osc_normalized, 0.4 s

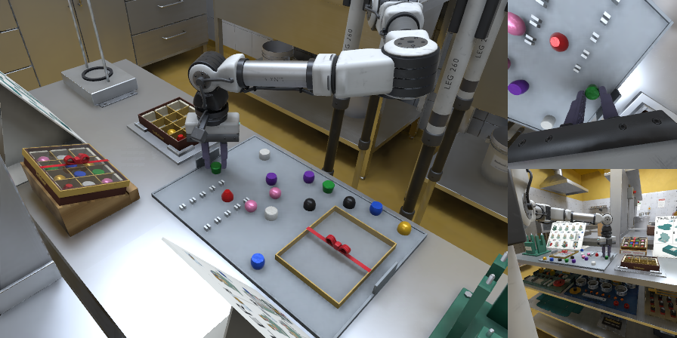R 723 -137 35, -1 0 -100, 66 -75 0, 26. Camera 1209 397 604, -59 -50 -63, -66 75 1

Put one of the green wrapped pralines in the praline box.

[0.001, -0.009, 0.144, 0.000, 0.000, 0.000, 0.59]
